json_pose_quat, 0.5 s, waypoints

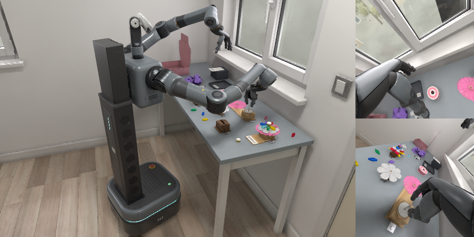R 548 -405 100, 0 0 -100, 33 94 0, 11, tips 16 27 123, 25 65 125, 6 44 75, -13 40 67. L 596 -113 349, 0 0 -100, -100 0 0, 96, tips 17 13 122, 29 -106 123, 6 -107 125, -18 -107 121. Base. Camera -576 -1232 757, 51 71 -49, 81 -59 -1
{"right": {"position": [0.548, -0.405, 0.100], "rotation": [0.003, -0.166, -0.986, 0.000], "gripper": 0.011, "thumb": [0.016, 0.027, 0.123], "index": [0.025, 0.065, 0.125], "middle": [0.006, 0.044, 0.075], "ring": [-0.013, 0.040, 0.067]}, "left": {"position": [0.596, -0.113, 0.349], "rotation": [0.000, -0.707, 0.707, 0.000], "gripper": 0.096, "thumb": [0.017, 0.013, 0.122], "index": [0.029, -0.106, 0.123], "middle": [0.006, -0.107, 0.125], "ring": [-0.018, -0.107, 0.121]}, "base": [0.000, 0.000, 0.000]}

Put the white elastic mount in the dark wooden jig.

{"right": {"position": [0.549, -0.406, 0.077], "rotation": [0.003, -0.171, -0.985, 0.000]}}
